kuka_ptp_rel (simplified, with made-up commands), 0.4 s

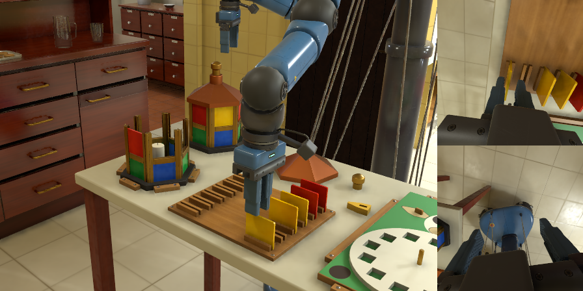R joints -17 7 107 0 -114 17, 449 -105 205, 0 0 -100, 0 -100 0, 94. L joints 83 28 54 0 -82 -107, 141 726 81, 1 0 -100, -40 -92 0, 20. Torso joints 830. Base. Camera -33 1514 526, 28 -88 -38, -95 -31 1

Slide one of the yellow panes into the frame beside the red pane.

R: PTP_REL {A1 -0.07, A2 -0.05, A3 0.11, A4 -0.03, A5 -0.04, A6 0.06}
L: PTP_REL {A1 0.94, A2 2.94, A3 -10.02, A4 0.03, A5 7.07, A6 -0.96}
